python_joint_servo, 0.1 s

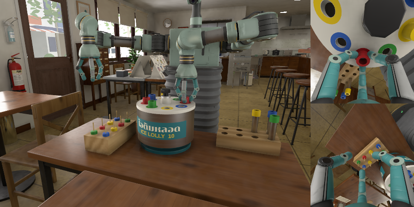R joints 101 71 -88 101 -128 125 68, 439 -439 1008, 0 1 -100, -16 99 0, 56, tips 0 -36 147, 31 18 147, -31 18 147. L joints 98 14 -100 108 -114 96 -57, 418 0 924, 0 0 -100, -51 -86 0, 26, tips 0 22 146, 18 -9 146, -18 -10 146. Torso joints 340. Base. Camera 1276 107 1129, -93 -26 -25, -27 96 -1
right.servo_j([1.758, 1.240, -1.543, 1.768, -2.235, 2.180, 1.183])
right.gripper.move(0.056)
right.move_thumb(0.000, -0.036, 0.147)
right.move_index(0.031, 0.018, 0.147)
right.move_middle(-0.031, 0.018, 0.147)
left.servo_j([1.706, 0.248, -1.743, 1.892, -1.997, 1.671, -0.990])
left.gripper.move(0.026)
left.move_thumb(0.000, 0.022, 0.146)
left.move_index(0.018, -0.009, 0.146)
left.move_middle(-0.018, -0.010, 0.146)
torso.move(0.340)
base.move(0.000, 0.000, 0.000)

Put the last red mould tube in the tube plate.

right.servo_j([1.758, 1.240, -1.543, 1.769, -2.235, 2.181, 1.183])
right.move_thumb(0.000, -0.036, 0.146)
right.move_index(0.032, 0.018, 0.147)
right.move_middle(-0.030, 0.018, 0.146)
left.servo_j([1.717, 0.249, -1.737, 1.896, -1.988, 1.679, -0.991])
left.gripper.move(0.029)
left.move_thumb(0.000, 0.024, 0.146)
left.move_index(0.020, -0.010, 0.146)
left.move_middle(-0.020, -0.011, 0.146)
